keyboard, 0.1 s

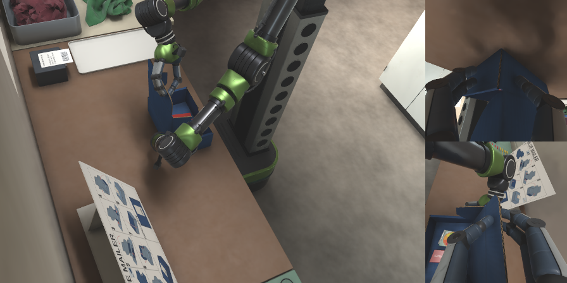R -14 939 840, 1 62 -78, -80 -47 -38, 6, tips 0 -13 146, 12 13 147, -12 7 147. L 30 1161 791, 31 81 50, -89 6 45, 66, tips 0 42 146, 12 -41 147, -12 -41 147. Base. Camera 1223, 11 81 58, 99 -14 0

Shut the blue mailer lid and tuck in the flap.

R> x6 thumb 0 9 -5 index 0 -7 -3 middle 0 -7 -3 L> x1
